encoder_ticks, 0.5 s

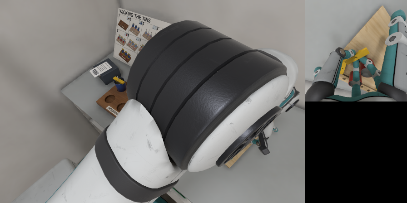R joints 12 49 85 0 45 -83, 659 -121 50, 0 0 -100, 33 94 0, 16, tips 0 -16 147, 107 -35 135, 10 14 147, -9 13 147, -108 -35 134. Torso joints 712. Base. Camera 269 -102 672, 36 49 -80, 69 -71 -12
2179,2610,3017,2051,2563,1109,16,0,-16,147,107,-35,135,10,14,147,-9,13,147,-108,-35,134,712,0,0,2048

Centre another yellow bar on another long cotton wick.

2076,2506,3120,2047,2565,1360,2,0,-12,145,108,-35,134,9,11,146,-8,11,146,-107,-35,134,712,0,0,2048
